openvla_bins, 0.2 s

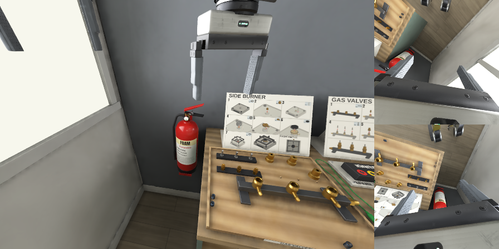R 77 -70 271, 0 87 49, -95 15 -27, 110. L -227 -142 231, 0 87 49, -95 16 -27, 110. Base. Head -18 30. Camera 467, 0 -87 -49

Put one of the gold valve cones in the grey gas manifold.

128 128 128 128 128 128 255 128 128 128 128 128 128 255 128 128 139 128 128
